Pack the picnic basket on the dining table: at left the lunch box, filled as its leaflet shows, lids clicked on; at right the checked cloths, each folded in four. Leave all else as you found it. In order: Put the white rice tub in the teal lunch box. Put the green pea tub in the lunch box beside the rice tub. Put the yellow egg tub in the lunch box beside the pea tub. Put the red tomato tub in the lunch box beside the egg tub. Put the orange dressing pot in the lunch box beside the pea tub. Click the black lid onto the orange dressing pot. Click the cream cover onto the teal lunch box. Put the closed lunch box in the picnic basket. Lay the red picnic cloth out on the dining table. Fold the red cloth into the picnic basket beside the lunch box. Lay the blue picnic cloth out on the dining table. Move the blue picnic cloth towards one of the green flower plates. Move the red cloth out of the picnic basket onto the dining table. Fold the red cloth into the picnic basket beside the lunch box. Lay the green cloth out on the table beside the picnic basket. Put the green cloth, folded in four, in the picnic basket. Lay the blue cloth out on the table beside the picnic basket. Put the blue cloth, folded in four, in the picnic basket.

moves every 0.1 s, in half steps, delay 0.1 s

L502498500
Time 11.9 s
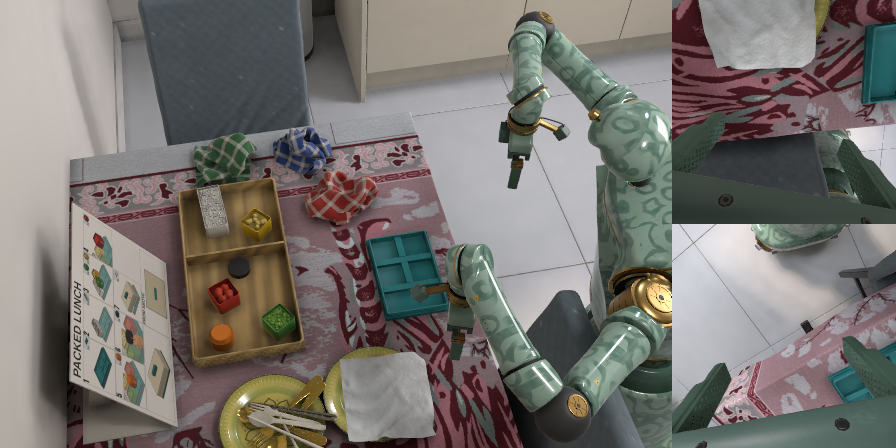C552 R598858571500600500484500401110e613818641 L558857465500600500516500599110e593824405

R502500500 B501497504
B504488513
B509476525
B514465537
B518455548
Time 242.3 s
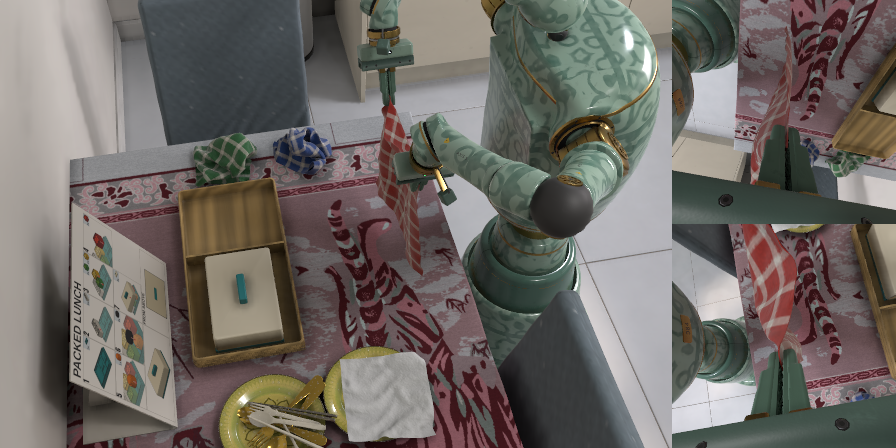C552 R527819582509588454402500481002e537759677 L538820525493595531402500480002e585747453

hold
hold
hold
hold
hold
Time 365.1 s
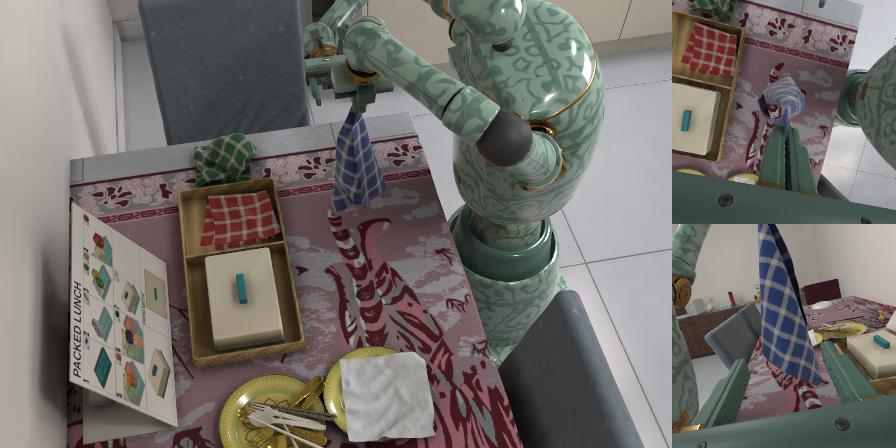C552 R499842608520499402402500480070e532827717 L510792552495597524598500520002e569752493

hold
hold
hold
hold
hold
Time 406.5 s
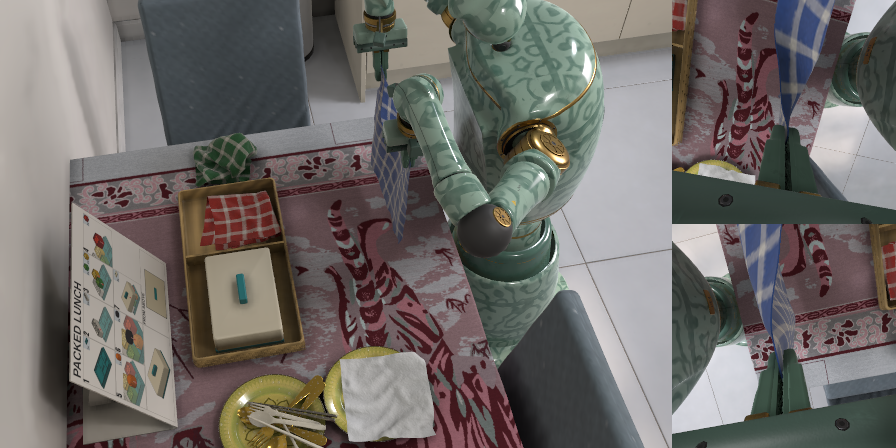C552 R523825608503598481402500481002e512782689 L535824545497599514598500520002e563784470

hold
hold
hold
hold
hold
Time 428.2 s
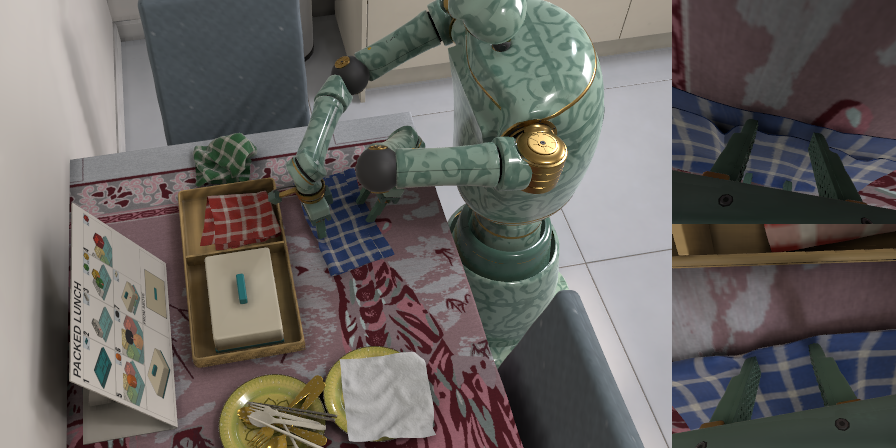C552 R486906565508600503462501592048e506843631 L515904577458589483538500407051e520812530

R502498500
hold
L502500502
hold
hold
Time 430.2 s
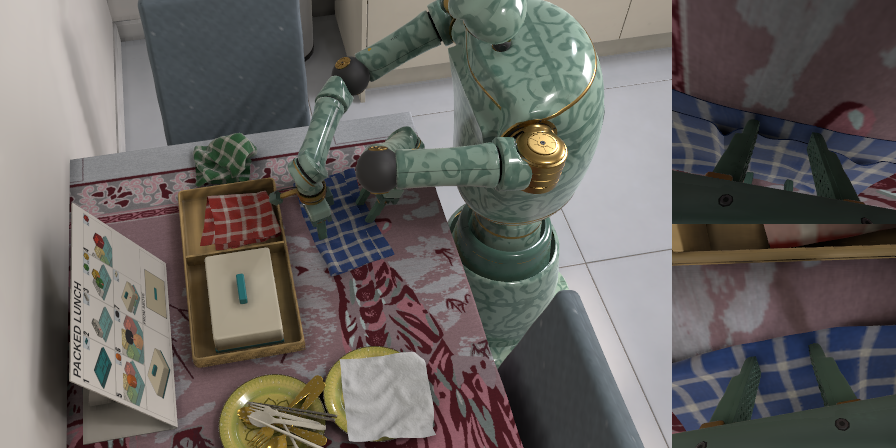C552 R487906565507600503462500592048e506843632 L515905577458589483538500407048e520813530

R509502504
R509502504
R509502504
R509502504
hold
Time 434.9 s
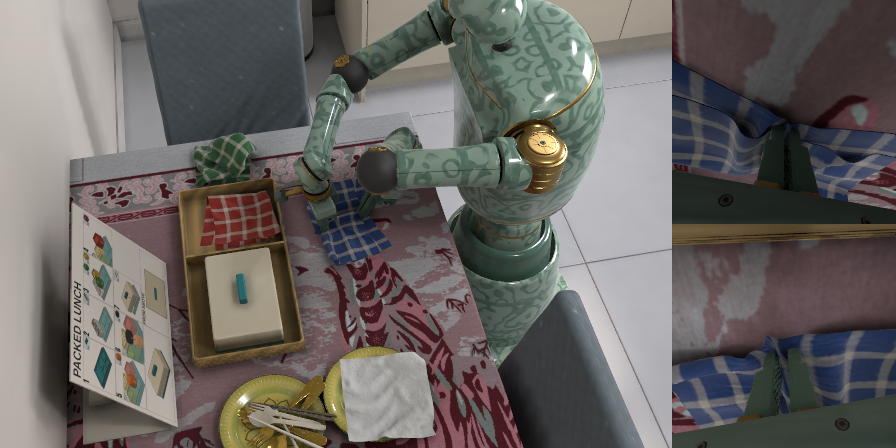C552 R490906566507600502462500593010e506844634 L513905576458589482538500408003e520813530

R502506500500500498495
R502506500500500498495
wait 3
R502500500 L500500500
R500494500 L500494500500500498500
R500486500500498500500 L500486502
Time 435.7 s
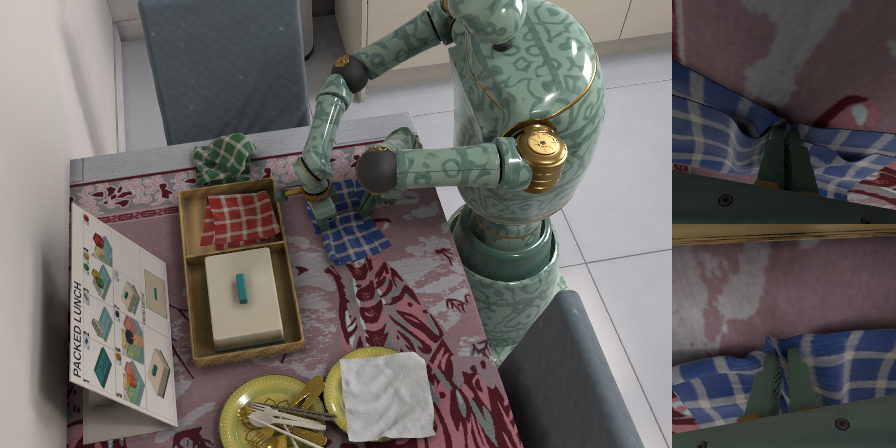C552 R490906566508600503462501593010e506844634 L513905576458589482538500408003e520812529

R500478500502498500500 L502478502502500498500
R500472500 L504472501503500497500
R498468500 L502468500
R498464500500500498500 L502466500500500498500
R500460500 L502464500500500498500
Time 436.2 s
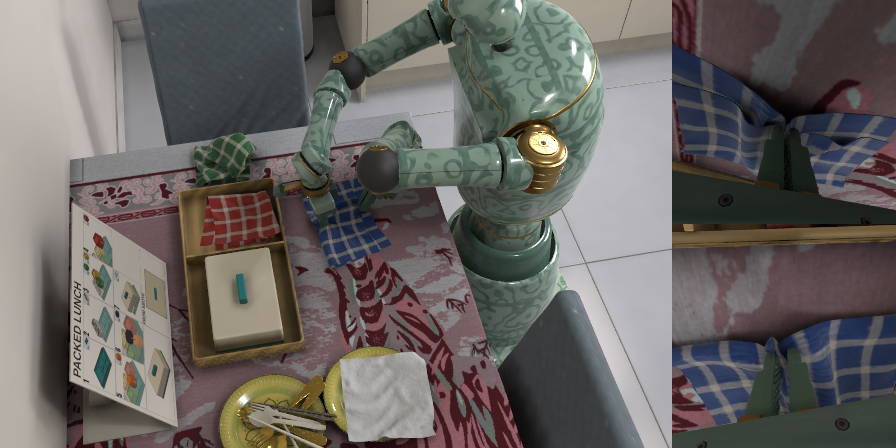C552 R489899566508600503462500592009e504839634 L513898577460590484538500408003e520807526

R498458498 L502460500501500496500
R498460500 L502462500501500496500
R500468500500500498500 L502470500
R500476500 L502478500500500498500
hold
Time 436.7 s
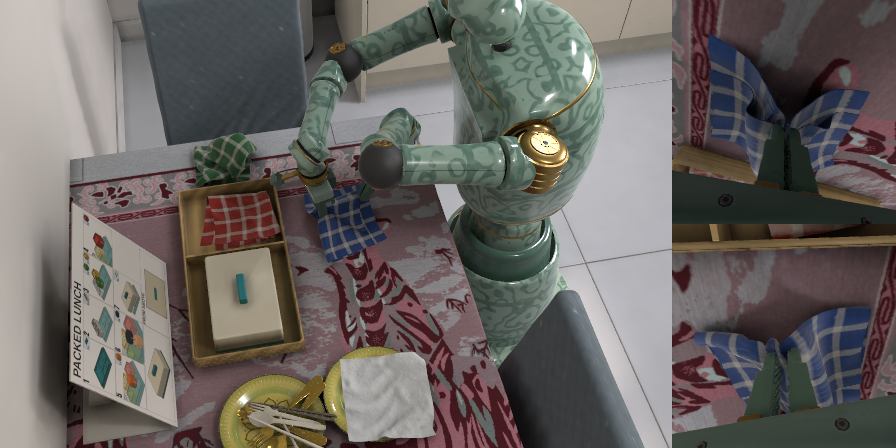C552 R489890566510599504462500592009e502834634 L513889577462591484538500407003e521801523

R500496500 L502496500
hold
hold
hold
R500492500 L502492500500502500500
R500482502 L500482500
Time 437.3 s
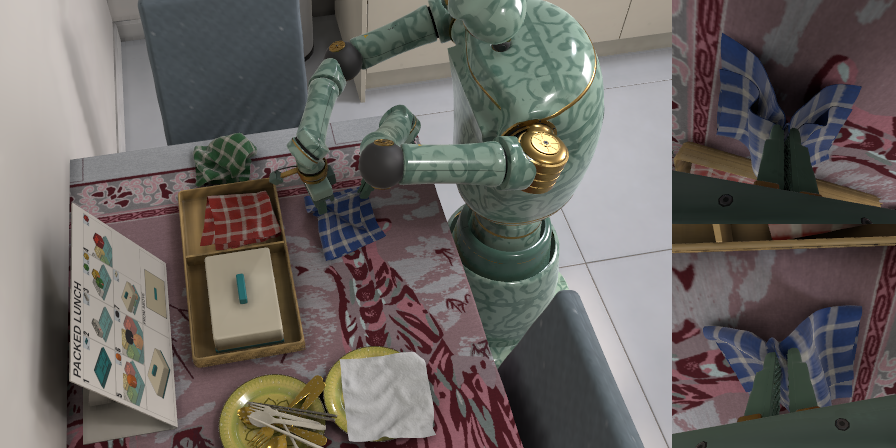C552 R489888566510599504462500593009e502833634 L513888577463592485537500407003e521801523

R497470503500504502500 L500472500502504500500
R497462503500506502500 L498464498502506500500
R495458505501508504500 L497460495500508502500
R492456507499512504500 L495458495500510502500
R490454510499516504500 L493456494498516502500e514462483
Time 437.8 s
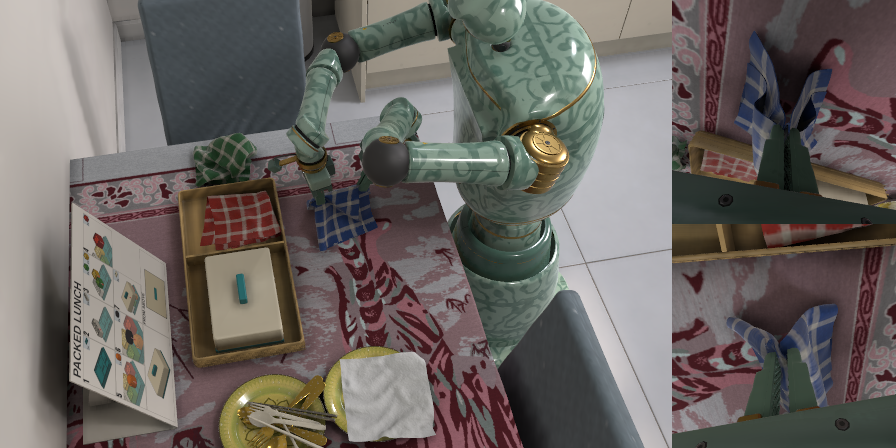C552 R488879567507600503468500595009e500827636 L512878576461591488532501405003e524794519

R487452512499518504500 L491454492498520502500e517460477
R485458513499522506500 L490458492499522504500e519462477
R485464513497524505500 L488464491499524506500e518470473
R485472515497526505500 L488472489497528505500
R483478515497530505500 L486478489495530505500
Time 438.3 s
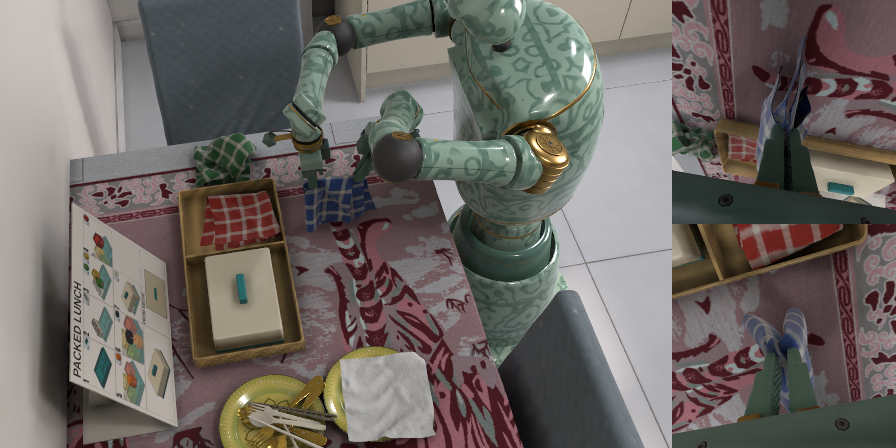C552 R483868571502600499489501599009e498819642 L509868573456590495511499401003e528785512

R483482515497530505500 L484482488495530505500
R485480515495530505500 L482482488495530505500
R484480517495530505500 L482480488495532505500
R484480517495530505500 L482480490495532505500
R485482515495530505500 L480482490493530505500
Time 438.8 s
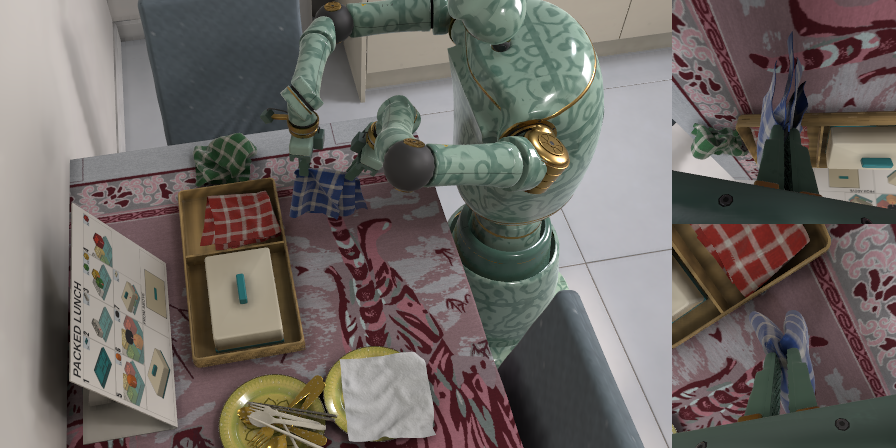C552 R479863575496600495518506598003e497815648 L504863570452587504482494402003e533781504

R486484516493530505500 L480484488493528505500
R485484515492530507500 L478484487492530507500
R485484513492528507500 L474484488492530507500e519488479
R483486513492528507500 L472486488492530507500e518488483
R483490513492528507500 L471488490490528508500
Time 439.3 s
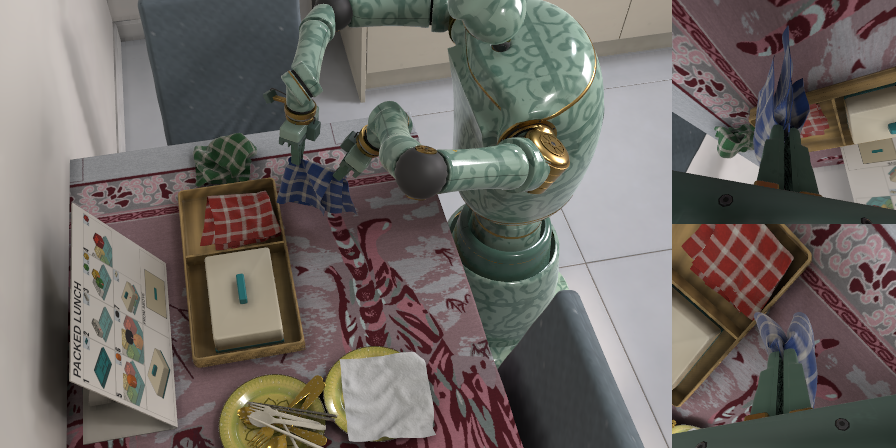C552 R474859579488599490543514589002e496812655 L497860567449585512456486411003e538778498

R483490513491530506500 L470490487490528508500
R481490510490530508500 L468490489490530508500
R481490510490530508500 L466490489490530508500
R481492510488528508500 L464490488490528508500
R481492510488528508500 L465492491488528508500
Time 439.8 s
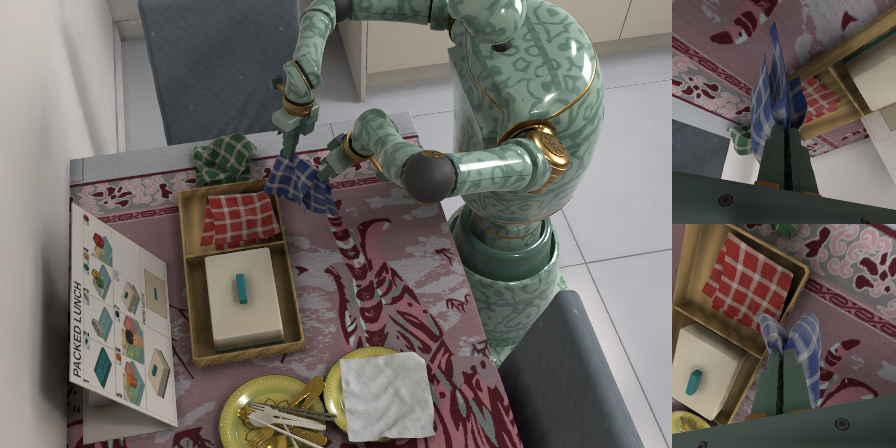C552 R469857582478596485564526572002e497811660 L488857564447583518436475428003e540778494

R484492509488528508500 L465492491488528508500
R484492509488528508500 L463492490488528508500
R484492507487528505500 L463492490488528508500
R484492507487528505500 L463492492486528507500e500488510
R484492507486526507500 L463492492486526507500
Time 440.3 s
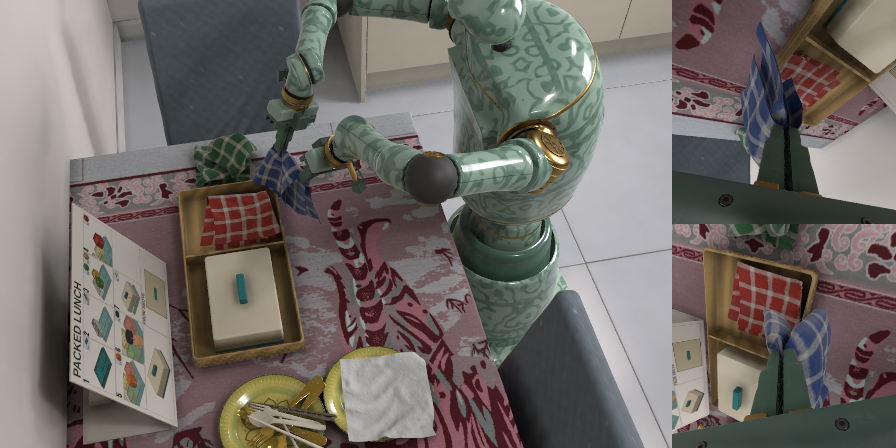C552 R465855584467593481578537550002e497811665 L478856562447582522422463450003e541777495

R484492507486526507500 L463492492486526507500
R483494505486526507500 L461492492486526509500
R477494501488522510500 L455492490486522509500
R469494500488520510500 L451492492485520511500
R460494498487516512500 L445494490487516512500e485520505
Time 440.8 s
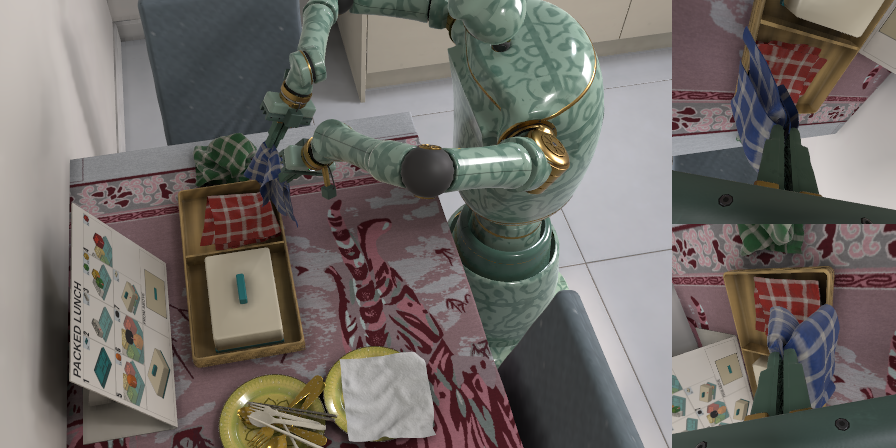C552 R458854585456587479583549527002e498812667 L466854560445580524417451474003e539777498

R452496494489512514500 L439496487489512514500e482532500
R443498490493510515500 L434498484490508516500e483528505
R435496486492506517500 L430498485492506519500e481524512
R427496487494504519500 L424498484494504519500e480522518
R423498486495500522500 L422496481496500520500
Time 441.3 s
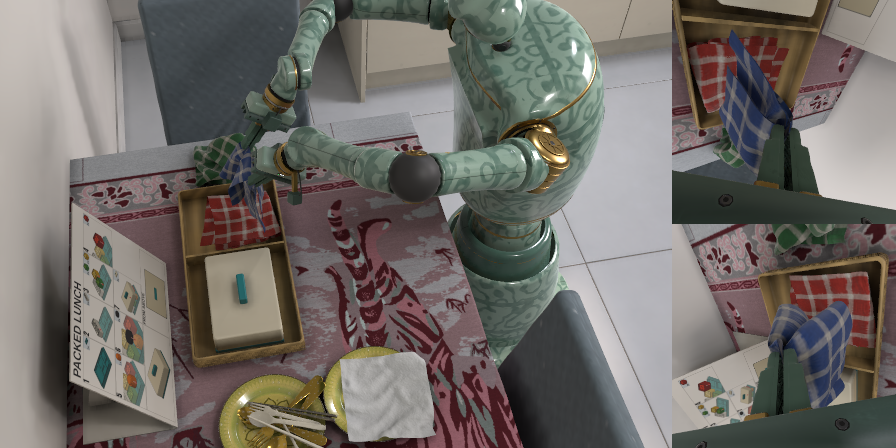C552 R442853582442578476577562516002e497815664 L448854557436574522423438485003e533784501

R428498485496500520500 L428498483496500520500
R438496485496500518500 L436498484496500518500
R449498489497500516500 L448496487497500516500
R457498491497500514500 L457496489498498512500
R469498493498500510500 L469498493498498510500
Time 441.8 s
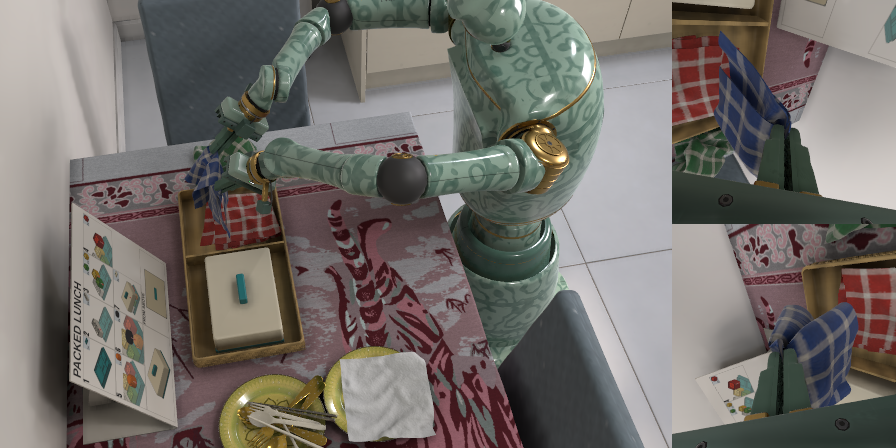C552 R426853579432569474568572514002e497819657 L431853554427565521432428487003e529791505

R478498495499500506500 L478498495
R490498498 L488498498499500504500
hold
hold
R500498500500500502500
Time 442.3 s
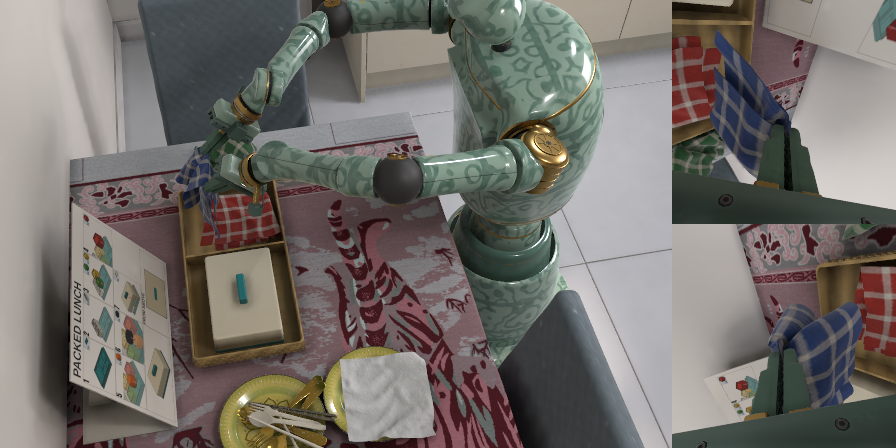C552 R423853578430567474566574514002e497820656 L428854553425563520434426487003e528793506

L502498498
R502498500
hold
hold
hold
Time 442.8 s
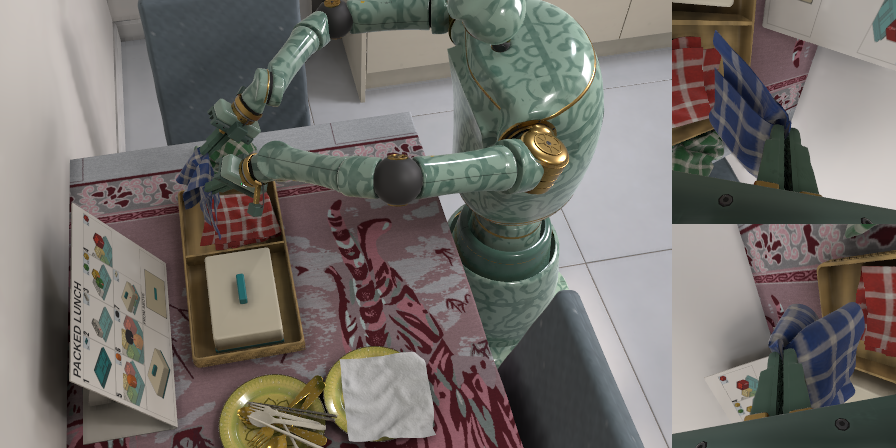C552 R423853578430566474565574514002e497820656 L428853553425563520434426487003e528793506

hold
hold
hold
hold
hold
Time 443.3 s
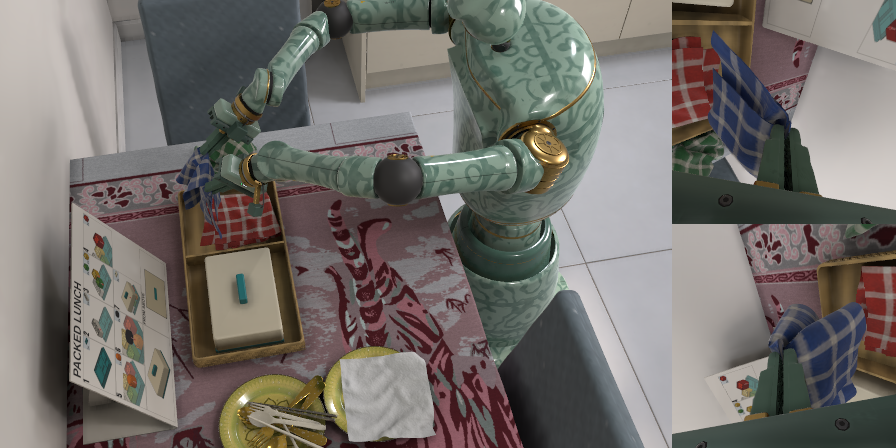C552 R423853578430566474565574514002e497820656 L428854553425563520434426487003e528793506

hold
hold
hold
hold
hold
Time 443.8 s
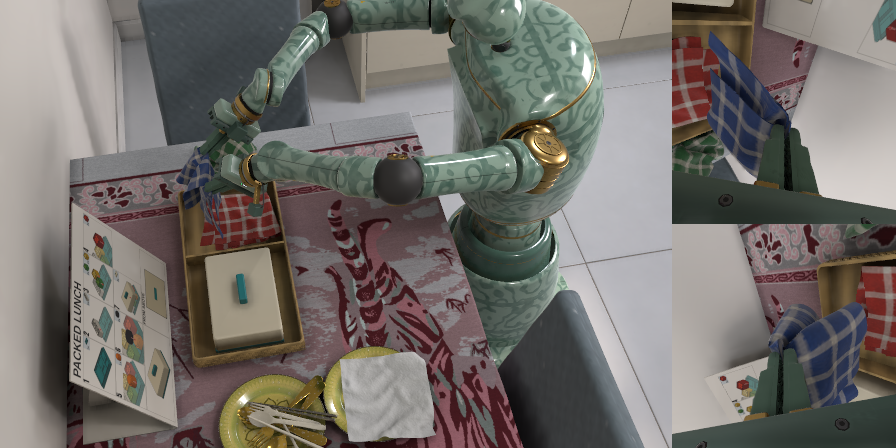C552 R423853578430566474565574514002e497820656 L428854553425563520434426487003e528793506

hold
hold
hold
hold
R496500501498500500500 L496498501
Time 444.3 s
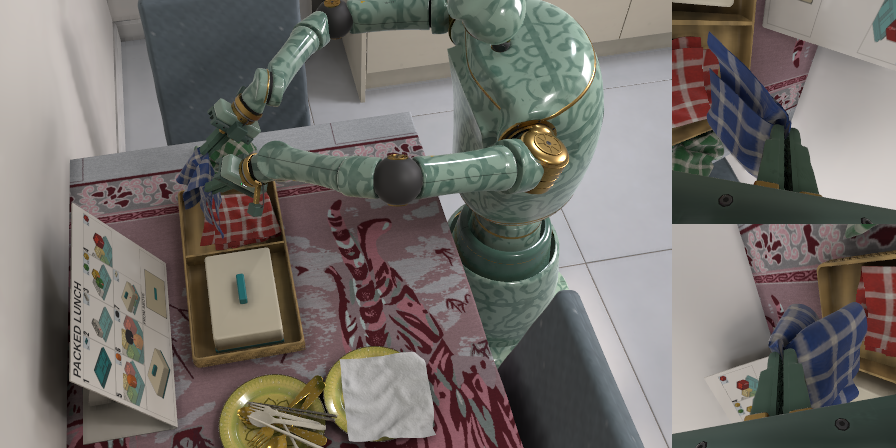C552 R423853578430566474565574514002e497820656 L428854553425563520434426487003e528793506

R492500500496500501500 L492498500498500502500
R487502501496500501500 L487498501495500503500
R483504503494500501500 L484498501493500503500
R478506499491500502500 L476498499491500502500e488520518
R471508500489500504500 L471500500489500502500
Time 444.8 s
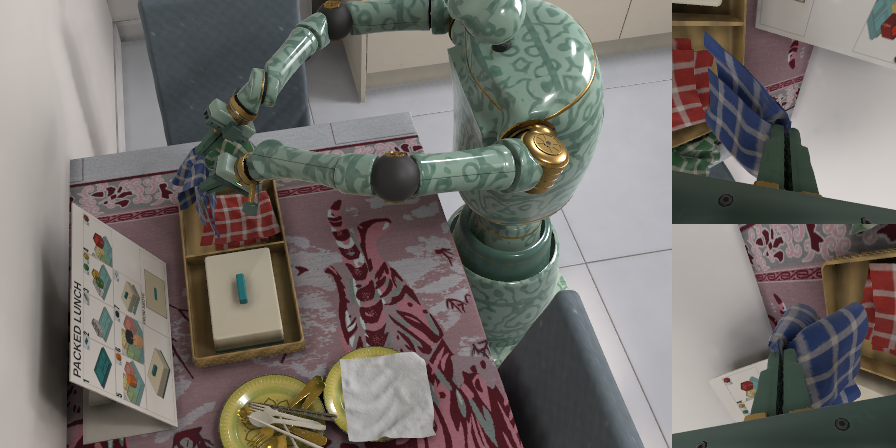C552 R419855578430565470565575510002e497821655 L424853553424563517435424491003e526795510

R467508499489500504500 L467500499489500504500
R465510503487502503500 L463498500487500503500
R463508502487502503500 L459500500487500503500
R463510502487502503500 L459498500487500505500
R465510501487500503500 L465498499487500503500
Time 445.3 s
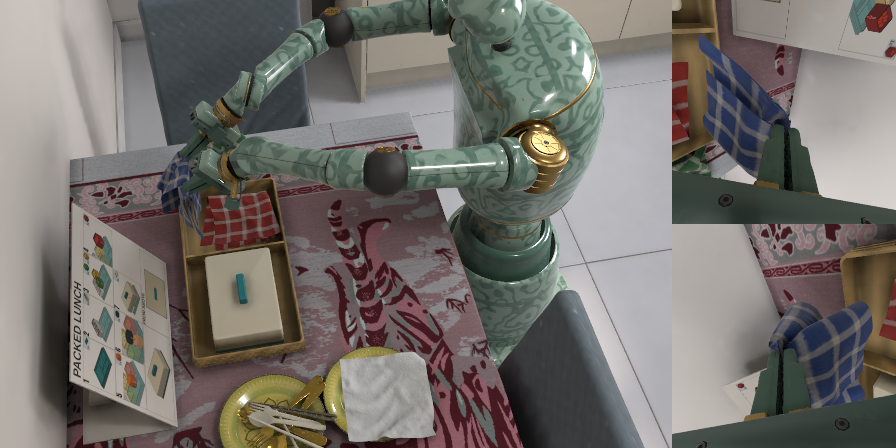C552 R409858578428559464563578501002e497824652 L414854554423562511437422499003e522802520

R469508502489500504500 L469498500489500504500
R475504501491500504500 L473498500491500504500
R479504502491502502500 L478498499493500503500
R485502501494502501500 L484498499493500503500
R490502500496500501500 L490498500
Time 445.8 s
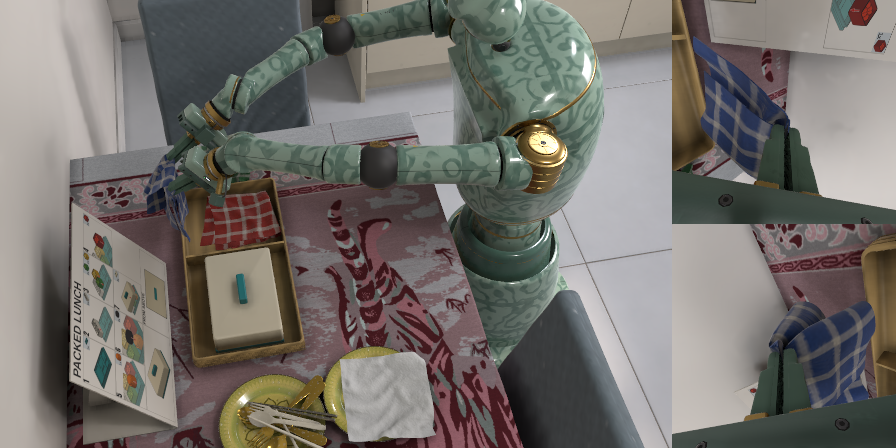C552 R402860578427555460562578494002e498826647 L407854554422562507439421505003e520810531

L496498499
hold
hold
hold
hold
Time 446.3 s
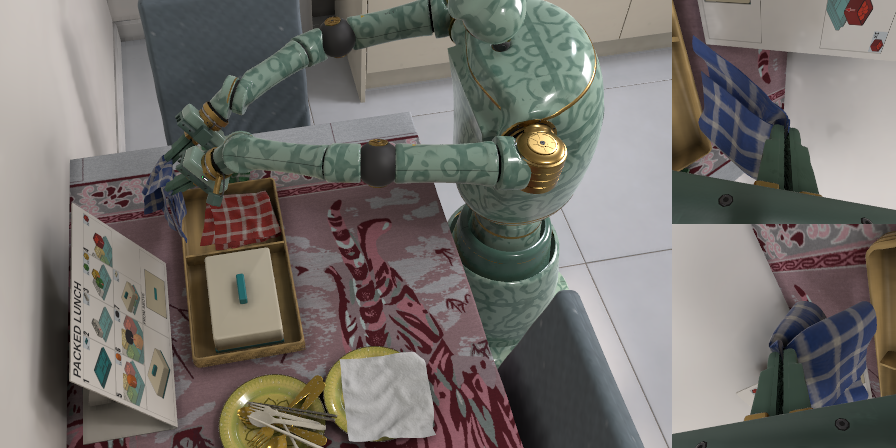C552 R401860578426554459561579494002e498826647 L406854554421561506439421506003e520811533

hold
hold
hold
hold
R508494500502500498500 L508494500500500500500
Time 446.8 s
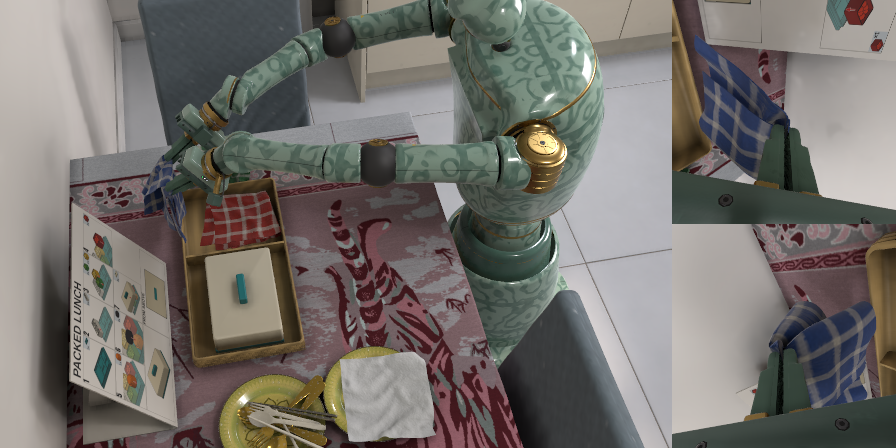C552 R401860578426554459561579494002e498826647 L406854554421561506439421506003e520811533

R518488500504500499500 L518490500502498498500
R531482500507500497500 L529486498507498497500
R539478498511500496500 L539486498509500496500
R546474495513500495500 L550484494511500494500
R555472491513498495500e495474522 L559482490512500492500
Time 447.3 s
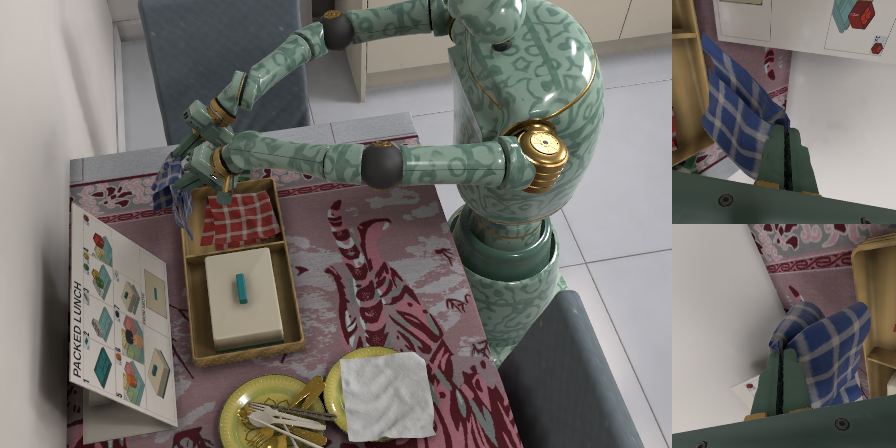C552 R409856578428559464564577500002e497824652 L414851553423563509437422500003e522800520

R566470485514498493500 L568480486514500493500
R576472481514500493500 L576482481514500491500
R577476473514500493500 L579486474512500490500
R576482467512498492500 L578490470510500492500
R576490461510498492500 L575494463509498494500
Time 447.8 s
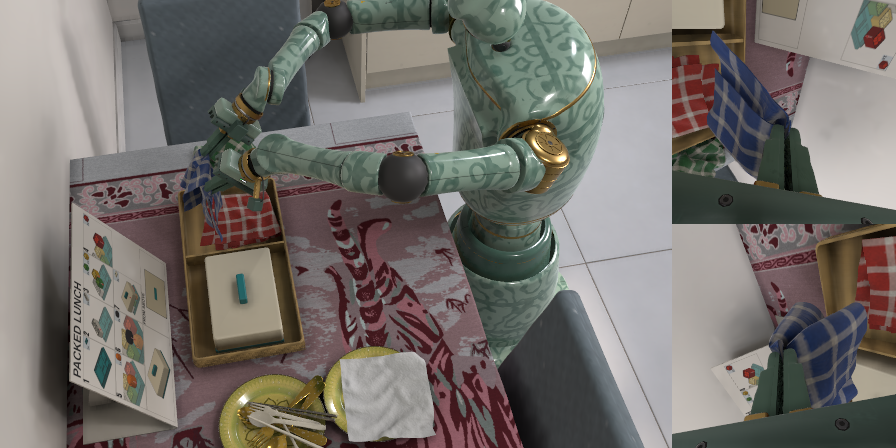C552 R428849572432567470568573509002e497818654 L433847547427566516432427492003e532787501

R575494455508500493500 L575498457508498493500
R576498449506500493500 L576502451506500493500e554496428
R575502446504500493500 L574504448504500493500e556504430
R573504444504500493500 L574506448504500493500
R573502446504500493500 L574506448504500493500e563514436
